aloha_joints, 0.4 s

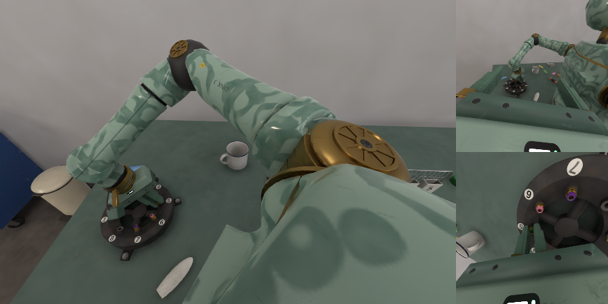R joints 108 27 -127 98 131 -93 125, 424 -211 60, -24 -28 -93, 50 78 -37, 10. L joints 21 48 30 129 -72 94 -63, 314 240 408, 10 -99 -7, -99 -10 -12, 110. Torso joints 339. Base. Head -61 44. Camera 105 -73 529, 35 -63 -70, -87 -48 0
[0.360, 0.837, 0.523, 2.249, -1.254, 1.642, -1.100, 1.00, 1.884, 0.472, -2.220, 1.716, 2.281, -1.629, 2.179, 0.09, 0.339, 0.000, 0.000, 0.000, -1.065, 0.768]

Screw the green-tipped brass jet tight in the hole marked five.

[0.361, 0.838, 0.521, 2.251, -1.254, 1.639, -1.097, 1.00, 1.912, 0.455, -2.256, 1.719, 2.290, -1.578, 2.629, 0.20, 0.339, 0.000, 0.000, 0.000, -1.064, 0.768]
